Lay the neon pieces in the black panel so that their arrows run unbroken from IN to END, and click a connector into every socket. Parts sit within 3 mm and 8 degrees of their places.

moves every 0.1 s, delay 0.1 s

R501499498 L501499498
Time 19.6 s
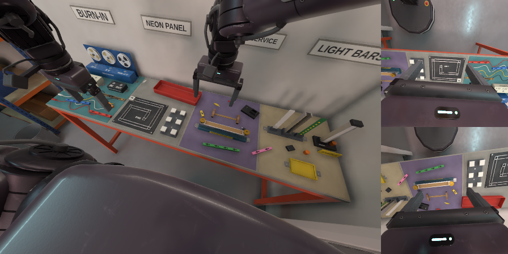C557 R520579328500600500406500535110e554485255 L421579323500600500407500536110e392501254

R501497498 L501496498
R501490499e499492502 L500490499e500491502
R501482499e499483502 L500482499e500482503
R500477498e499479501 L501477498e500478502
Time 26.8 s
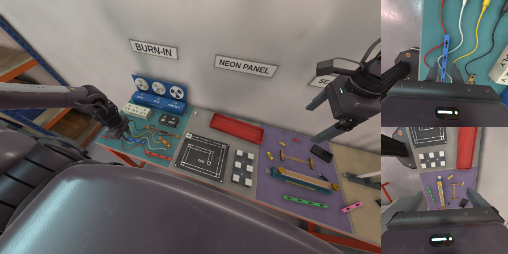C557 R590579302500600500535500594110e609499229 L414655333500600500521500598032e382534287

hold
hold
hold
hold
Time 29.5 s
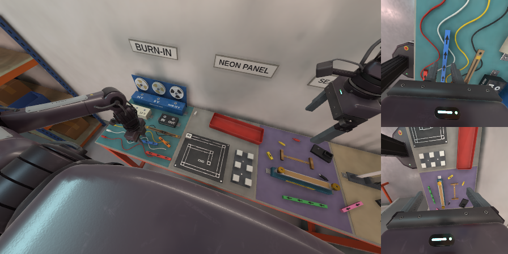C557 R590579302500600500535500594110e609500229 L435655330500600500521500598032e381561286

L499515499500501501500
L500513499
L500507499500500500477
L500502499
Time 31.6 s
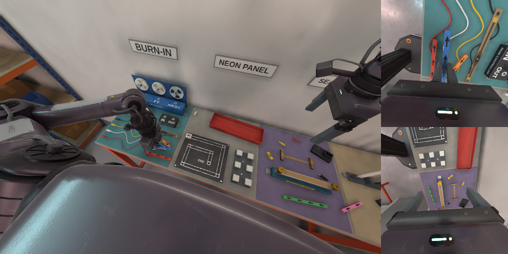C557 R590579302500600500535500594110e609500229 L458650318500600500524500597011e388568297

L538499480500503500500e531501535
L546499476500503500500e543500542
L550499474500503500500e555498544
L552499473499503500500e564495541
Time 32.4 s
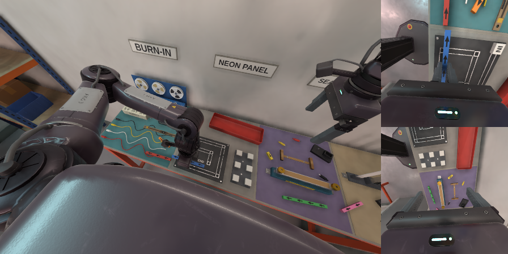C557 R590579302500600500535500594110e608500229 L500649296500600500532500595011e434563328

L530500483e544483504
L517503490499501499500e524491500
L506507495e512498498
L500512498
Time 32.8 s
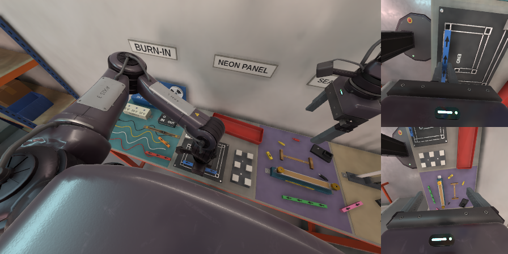C557 R590579302500600500535500594110e608500229 L510651291499600500533500594011e455555331

L499513500
L499509499
L500505499
hold
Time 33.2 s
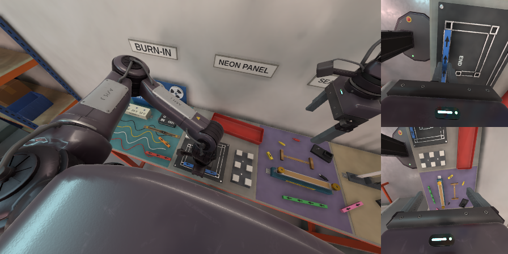C557 R590579302500600500535500594110e608500229 L511655290500600500533500594011e456558330

hold
hold
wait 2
L498500500
hold
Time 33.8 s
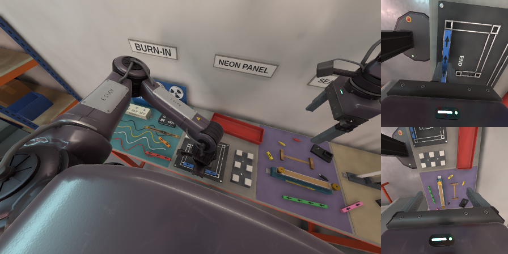C557 R590579302500600500535500594110e608500229 L511656290500600500533500594011e456558330

L498500499
hold
hold
L500503499500500498500
L500506499500500497500
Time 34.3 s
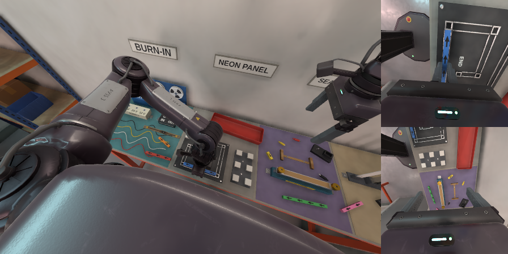C557 R590579302500600500535500594110e608500229 L511656290500600500533500594011e456558330

L500506500500500497500
L499505500
L497503500
L496501500
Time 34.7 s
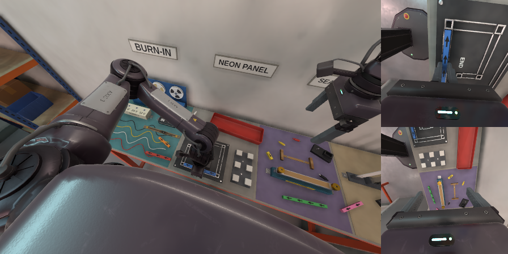C557 R590579302500600500535500594110e608500229 L511659290504600499533499594011e454560330

L498502499500500501500
L498503499501500503500
L499502499
L499502499500500502500
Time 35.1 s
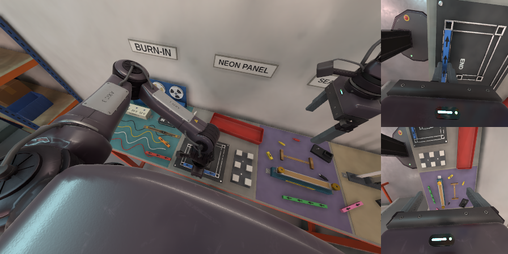C557 R590579302500600500535500594110e608500229 L510660291501600500533499594011e455561330

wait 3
L499499500
hold
hold
L499500499
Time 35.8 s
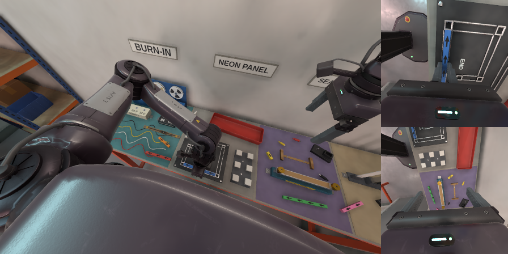C557 R590579302500600500535500594110e608500229 L511660291500600500533500594011e456561330

L499500499500500500515
hold
hold
hold
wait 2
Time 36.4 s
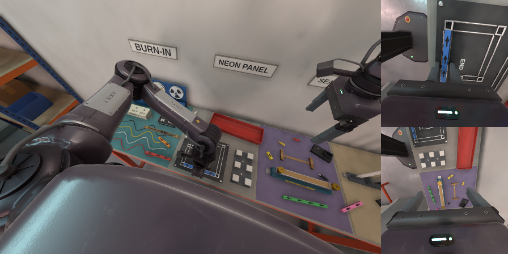C557 R590579302500600500535500594110e608500229 L511660291500600500533500594026e456561330

L499498499
L499495499
L499490499
L499483499
L499480499501501500506e501481503
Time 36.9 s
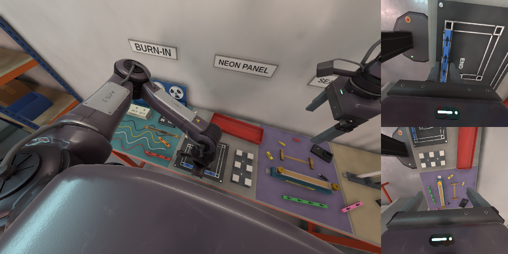C557 R590579302500600500535500594110e608500229 L510658290500600500533500594026e456560330

L499484500501504500500e504482501
L498491500500510500500
L495496502500521500500
L491499505500531500500
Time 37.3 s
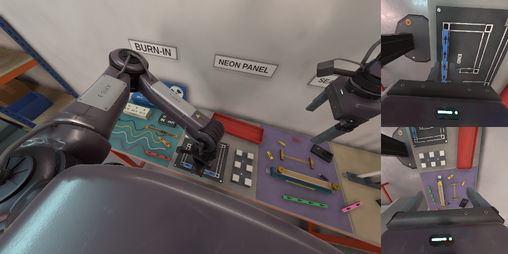C557 R590578302500600500535500594110e608499229 L510651291500600501540499591026e456553331

L488500508500537500500
L485500512500541500500e483486501
L480500514500542500500e480484500
L477499516500542500500e475486499
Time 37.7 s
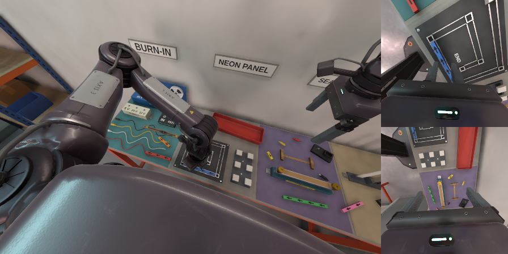C557 R590578302500600500535500594110e608499229 L506651294500600501582500557032e451549331

L476499518500542500500e472487498
L475499519500542500500e470484497
L474500519500542500500e469490495
L474500519500542500500e464499493
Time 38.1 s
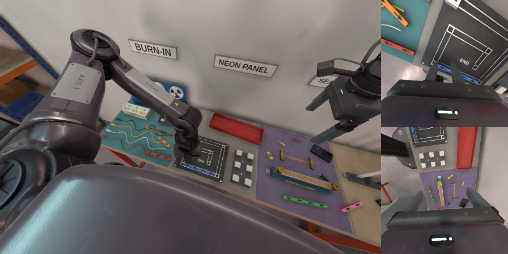C557 R590579302500600500535500594110e608500229 L496651303500600500600500496032e439542330

L475500519500542500500e460507491
L475499520500543500500e462507489
L474500519500543500500e464507487
L475500519501542500500e467508486
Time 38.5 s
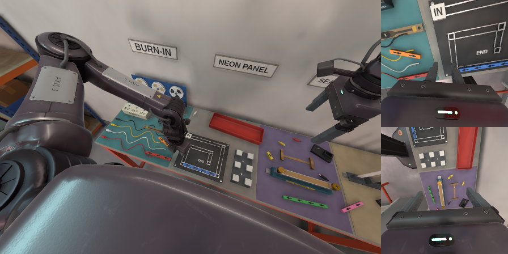C557 R590578302500600500535500594110e608499229 L485651312500600500577499436032e423543326

L475499519501542500500e472506486
L476499519500543500500e473507485
L476500517500543500500e477506486
L478500515500542500500e484501489
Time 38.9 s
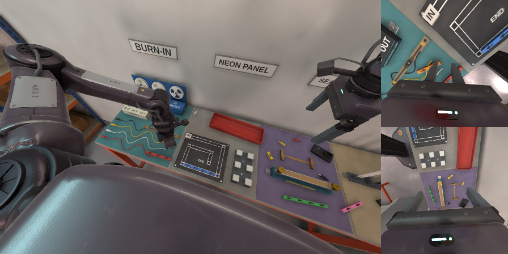C557 R590578302500600500535500594110e608499229 L474651321501600500523499403032e408546319

L483499514501542500500e489501492
L487499510500541500500e492504494
L491499506500537500500
L494501504500530500500
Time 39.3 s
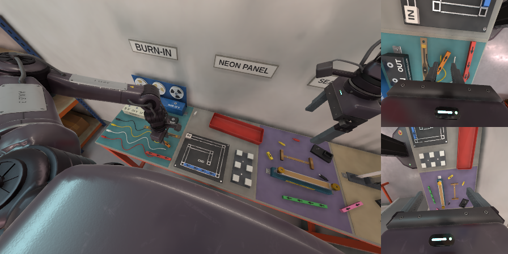C557 R590579302500600500535500594110e609500229 L466651327500600499460499408032e402548314

L496504502501518500500
L498506500501509500500
L500507499
L500505499
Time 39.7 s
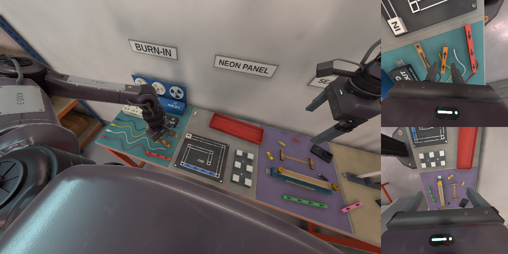C557 R590579302500600500535500594110e609500229 L464653328500600500434500425032e401548314

L500502499
hold
hold
hold
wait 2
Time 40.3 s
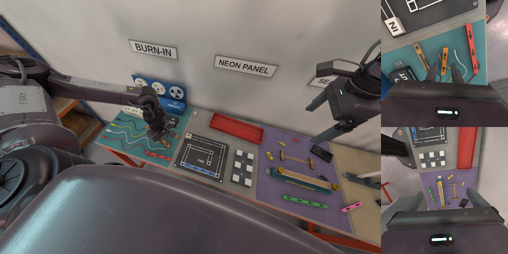C557 R590579302500600500535500594110e609500229 L464655328500600500433500425032e401549314

L501500499
hold
L501499499
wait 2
L499502499
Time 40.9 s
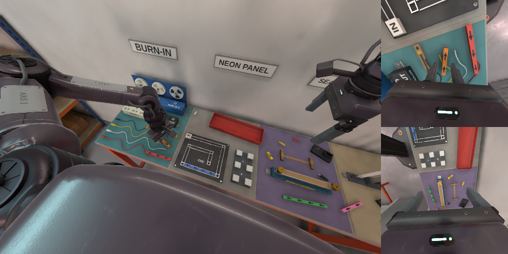C557 R590579302500600500535500594110e609500229 L464655328500600500433500425032e401549314

L499505499
L499511500
L499515500
L499513499
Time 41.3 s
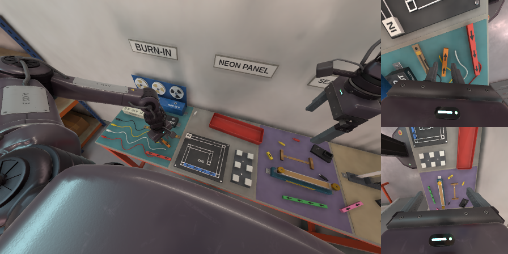C557 R590579302500600500535500594110e609500229 L464658329500600500433500425032e402550315

L499507499500500500476
L499503499
hold
hold
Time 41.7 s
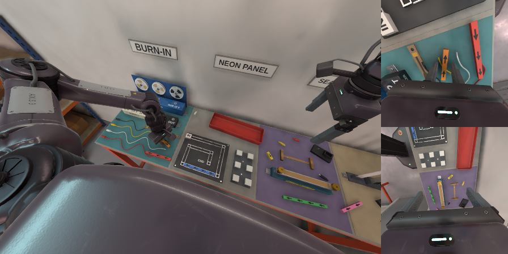C557 R590579302500600500535500594110e609500229 L464662329500600500433500425032e403551315

hold
hold
hold
hold
hold
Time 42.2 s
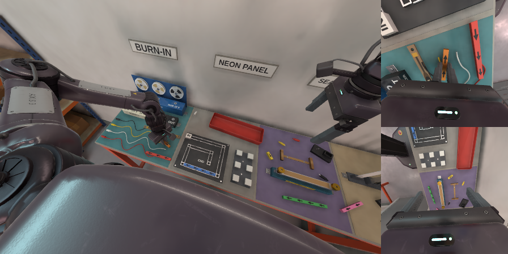C557 R590579302500600500535500594110e609500229 L464662329500600500433500425011e403551315

L500496499
L500492499
L500485499
L500480498
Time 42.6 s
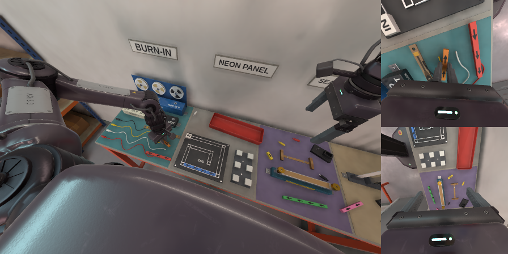C557 R590579302500600500535500594110e609500229 L464659329500600500433500425011e402551315

L501483498500497500500
L502489498500492500500
L506495496500481501500
L511498493500471500500e510500509
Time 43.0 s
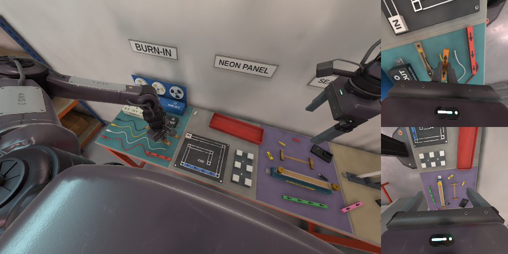C557 R590579302500600500535500594110e609500229 L464653328500600500441500419011e401549314

L517499489500463500500e514501511
L521499486500459500500e517503513
L527500483500458500500
L530500481500457500500
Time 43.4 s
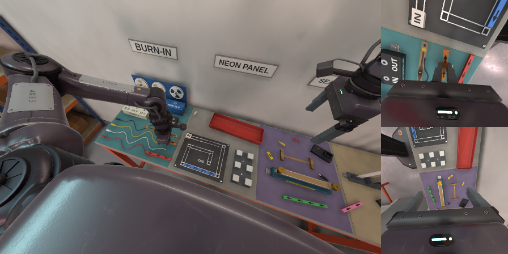C557 R590579302500600500535500594110e609500229 L473653323500600500495500400011e406549318

L531499480500457500500
L531499481500457500500
L528499482500457500500
L524500484500457500500e526508510
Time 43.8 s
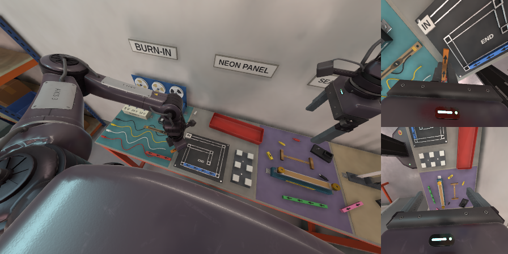C557 R590579302500600500535500594110e608500229 L486653315500600500557500418011e418553324

L518500488500460500500
L512499493500466500500
L506499496500477500500
L502500497500488499500
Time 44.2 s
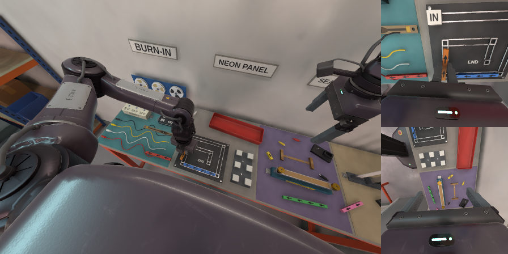C557 R590579302500600500535500594110e608500229 L493653311500600499592500460011e427557327

L500502499
L500505499500499500500
L500506499
L499505499
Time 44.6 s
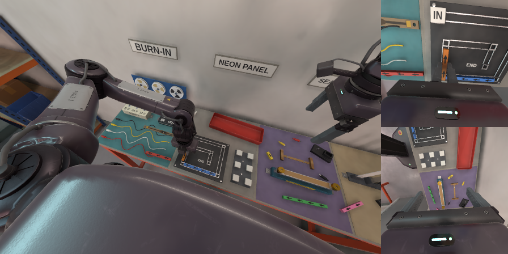C557 R590578302500600500535500594110e608500229 L494655310500600499594499466011e427558327

L499503499
L499501499501500500500
hold
hold
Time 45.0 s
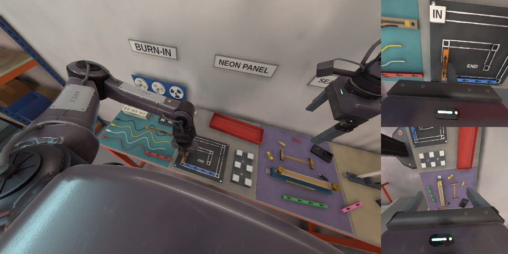C557 R590579302500600500535500594110e608500229 L494656310500600500594500466011e428559327

hold
hold
hold
L499499500
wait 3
L499503499496499502500
L499507498493499503500
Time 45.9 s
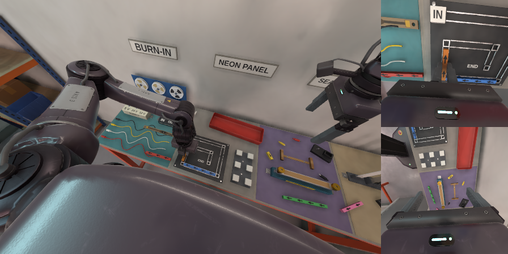C557 R590579302500600500535500594110e608500229 L494656310500600499594500466011e428559327

L500507498
L500506499
L499503501
L500501502
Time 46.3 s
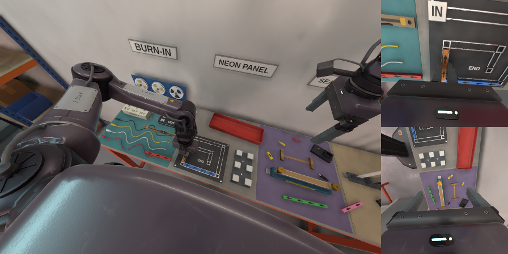C557 R590579302500600500535500594110e608500229 L494659310498600494594500467011e429561327

L500501501502500499500
L500502500504500498500
L499502499504500498500
L499502498503500499500
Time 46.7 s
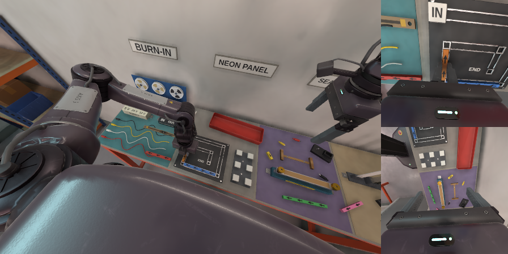C557 R590579302500600500535500594110e608500229 L494660311500600498594500467011e429561328

L499501498502500500500
L499501498
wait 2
L499501499500500500515
hold
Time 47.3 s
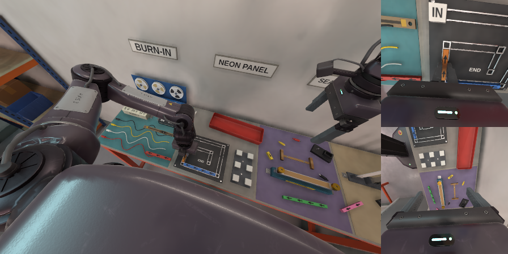C557 R590579302500600500535500594110e608500229 L494660311500600500594500467011e428562327

hold
hold
hold
hold
L500495498
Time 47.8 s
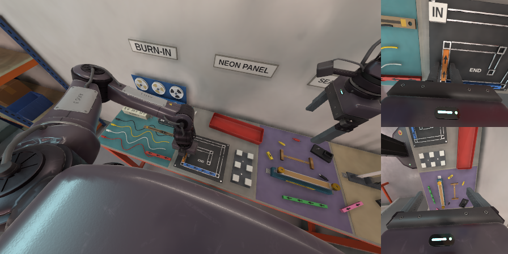C557 R590579302500600500535500594110e608500229 L494661311500600500594500467026e428562327

L500488498
L499484499500502500506
L497483500500504500500
L492487499500511500500e494489499
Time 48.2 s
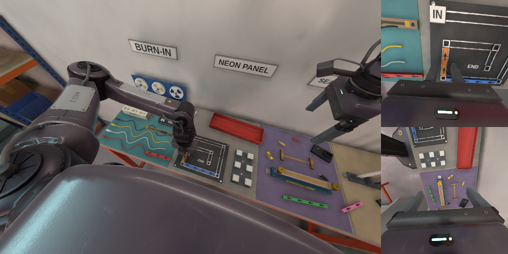C557 R590579302500600500535500594110e608500229 L494655310500600500594500465032e428560327

L486493499500522500500e489490497
L478498498500531500500e480491494
L468500498500537500500
L461500498500540500500
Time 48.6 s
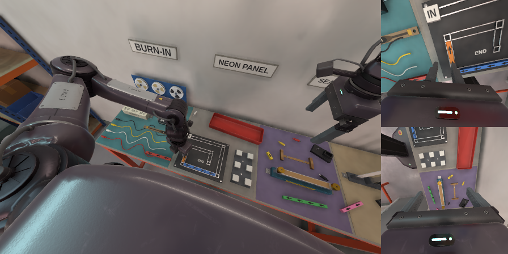C557 R590579302500600500535500594110e608500229 L486653310500600500574500433032e422555326

L458500497500541500500
L458500497500542500500
L460499497500542500500
L466500497500539500500
